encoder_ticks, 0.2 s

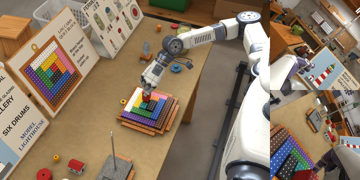R joints 66 74 -76 115 105 -45 -68, 487 -237 104, 37 6 -93, 0 100 7, 14, tips 15 25 124, 15 64 125, 6 45 63, -10 42 56, -22 42 51. L joints -5 19 51 124 80 -63 49, 454 421 257, 65 -76 -6, -76 -65 -3, 96, tips 15 12 123, 21 -106 124, 4 -106 125, -13 -107 122, -28 -104 102. Torso joints 660. Base. Camera 197 569 1043, 27 -62 -74, -92 -39 0
2794,2889,1188,3356,3248,1538,1277,14,15,25,124,15,64,125,6,45,63,-10,42,56,-22,42,51,1992,2264,2630,3455,2958,1331,2602,96,15,12,123,21,-106,124,4,-106,125,-13,-107,122,-28,-104,102,660,0,0,2048

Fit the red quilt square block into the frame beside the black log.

2796,2888,1187,3359,3240,1538,1283,0,17,40,121,17,51,121,6,45,63,-11,43,55,-21,41,52,1992,2264,2630,3455,2958,1331,2602,96,15,12,123,21,-106,124,4,-106,125,-13,-107,122,-28,-104,102,660,0,0,2048
